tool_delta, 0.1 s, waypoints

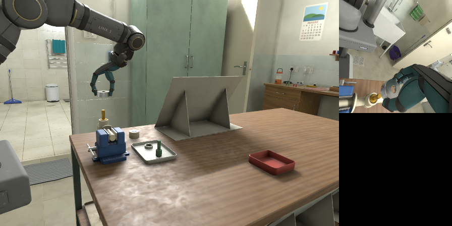R -229 137 788, 0 100 0, -98 0 18, 37, tips 12 14 104, 20 64 105, 5 64 105. Base. Camera 350, 1 25 97, 100 -4 0

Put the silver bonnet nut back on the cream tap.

R496504498500500498486t501516497i499491499m500492498 B500499500
